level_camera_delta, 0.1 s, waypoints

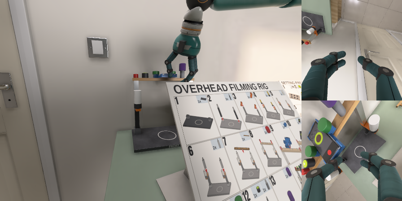R 105 -11 441, -10 87 49, 78 38 -51, 43, tips 0 -31 146, 12 29 147, -12 28 146. L -336 -263 236, -15 91 40, -93 0 -36, 28, tips 0 23 145, 12 -22 147, -12 -22 147. Base. Head -46 11. Camera 270, 0 18 98, 100 0 0

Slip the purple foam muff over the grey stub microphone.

R502502495500500500499t500501500i500500500m500500500 L500500500500500501499t500500500i500500500m500500500 B501501500 E501500
